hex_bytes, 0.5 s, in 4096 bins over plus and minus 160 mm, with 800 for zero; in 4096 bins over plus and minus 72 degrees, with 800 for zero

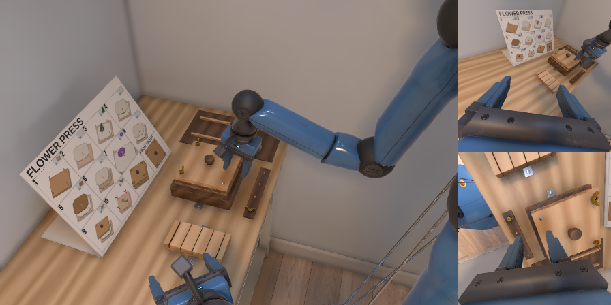R 16 830 804, -11 99 5, -88 -12 46, 46. L -88 684 398, -39 50 77, 89 0 45, 94. Base. Camera 1757, 0 69 72, 100 0 0

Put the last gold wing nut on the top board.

9464F4A4B88580371182C800800800800800800000800800800
